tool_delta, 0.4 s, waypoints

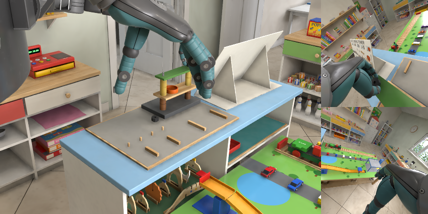R 3 198 470, 0 100 0, 100 0 7, 96, tips 15 -12 123, 21 106 124, 4 106 125, -13 107 122. L 121 489 1407, -1 100 1, -95 -1 -31, 21, tips 16 -30 124, 24 -66 125, 6 -66 124, -10 -42 56. Base. Camera 682, 0 44 90, 100 -1 0

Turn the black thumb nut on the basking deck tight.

R500500500 L499499500500500565485t499486496i499508498m500506498r500500499
